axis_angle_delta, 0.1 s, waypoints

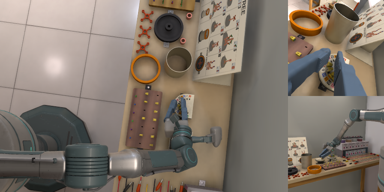R 697 290 79, -4 82 -57, 97 17 17, 15. Base. Camera 559 135 1301, 0 13 -99, 99 13 1

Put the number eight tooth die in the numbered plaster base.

position: 1.2 0.2 1.0; rotation: -0.71 0.34 0.62 2.1
base: 0.0 -0.1 0.0
